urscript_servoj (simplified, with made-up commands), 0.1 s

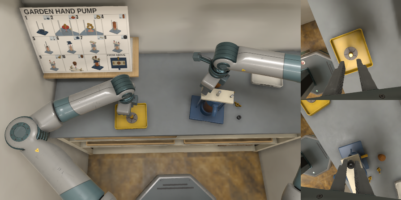R joints 117 24 -106 101 -67 82 19, 574 -75 1046, 0 0 -100, 79 -61 0, 18. L joints 97 51 -95 118 94 -88 -33, 530 253 936, 0 0 -100, 98 -18 0, 32. Torso joints 653. Base. Camera 208 165 1916, 35 -1 -94, -2 -100 0
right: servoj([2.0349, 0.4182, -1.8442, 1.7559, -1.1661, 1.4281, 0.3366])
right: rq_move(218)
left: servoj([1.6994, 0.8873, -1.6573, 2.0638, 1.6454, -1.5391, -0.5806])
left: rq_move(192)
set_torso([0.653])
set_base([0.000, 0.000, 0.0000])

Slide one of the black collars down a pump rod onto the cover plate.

right: servoj([2.0259, 0.4197, -1.8488, 1.7627, -1.1766, 1.4182, 0.3413])
right: rq_move(238)
set_base([0.000, 0.000, 0.0001])
